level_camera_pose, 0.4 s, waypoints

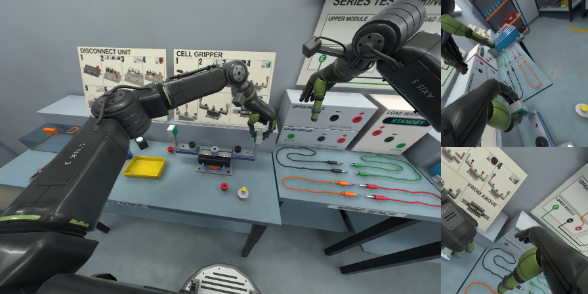R 274 230 414, 0 100 0, 14 0 99, 96, tips 15 -12 123, 21 106 124, 4 106 125, -13 107 122, -28 104 102. L 138 336 409, 0 100 -1, -100 0 10, 20, tips 15 -29 124, 24 -63 126, 6 -64 125, -10 -43 56, -22 -41 51. Base. Camera 532, 0 70 72, 100 0 0
R568557353500600500514500599096t500500500i500500500m500500500r500500500l500500500 L534584352500600499400500510020t500500500i500500500m500500500r500500500l500500500 B500500500

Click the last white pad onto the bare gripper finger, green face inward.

L534586352500600499400500510005t504469488i497518494m499515493
